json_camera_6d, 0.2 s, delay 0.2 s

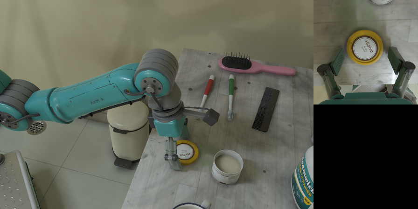R 57 109 741, 25 73 64, -27 69 -67, 85. Camera 619, 0 -70 -72
{"arm": {"position": [0.057, 0.109, 0.741], "rotation": [0.930, 0.009, -0.369, -0.274, 0.687, -0.673], "gripper": 0.085}}

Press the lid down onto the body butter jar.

{"arm": {"position": [0.060, 0.109, 0.740], "rotation": [0.930, 0.009, -0.369, -0.274, 0.687, -0.673], "gripper": 0.085}}
